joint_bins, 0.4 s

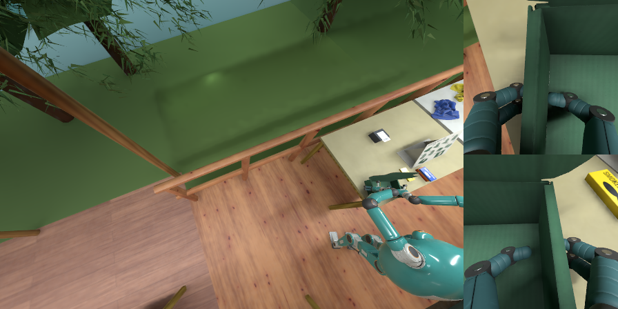R joints 116 40 -126 105 -139 55 28, 575 -135 11, 64 -10 -76, -1 -99 12, 26, tips 0 -22 130, 12 21 131, -12 21 131. L joints 91 41 -83 93 -121 78 -12, 555 102 6, 34 14 -93, 3 -99 -14, 10, tips 0 17 128, 12 -10 128, -12 -9 128. Torso joints 447. Base. Camera 213 1305 1616, 38 8 -92, 5 -100 -7

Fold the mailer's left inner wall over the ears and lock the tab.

128 128 128 128 128 128 128 53 128 128 128 128 128 128 128 128 128 128 129 128 128 128 128 128 0 128 124 127 128 132 127 128 132 127 128 128 128 128
